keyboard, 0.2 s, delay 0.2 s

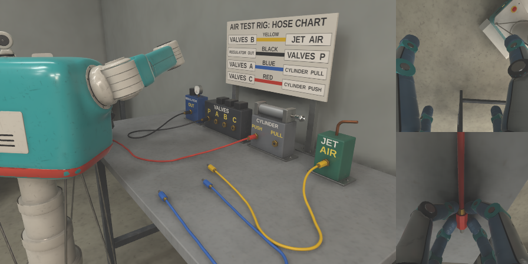R -404 371 1133, -12 98 13, -99 -13 2, 20, tips 0 -15 123, 14 0 123, 0 19 123, -19 0 123. L -766 215 1181, 0 100 0, 99 0 -13, 126, tips 0 73 123, 73 0 123, 0 -73 123, -73 0 123. Base. Camera 385, 0 31 95, 100 1 0

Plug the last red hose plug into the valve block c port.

R> d31 r36 s4 e7 x20 thumb 0 8 -8 index -7 0 -12 middle 0 -8 -13 ring 8 0 -13
